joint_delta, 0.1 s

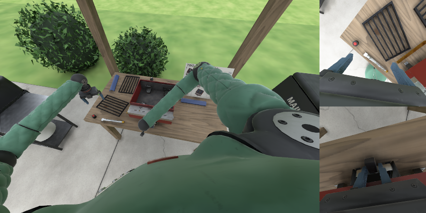R joints 67 27 -125 112 29 -82 -37, 538 -90 26, 39 -24 -89, 53 85 0, 32. L joints 47 41 -57 93 59 -93 41, 804 267 206, 0 0 -100, 0 -100 0, 110. Torso joints 945. Base. Head -21 56. Camera 132 -23 892, 52 -21 -83, -36 -93 0

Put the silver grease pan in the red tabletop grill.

R500500500498499501499500 L501499500498500500500500 E500500
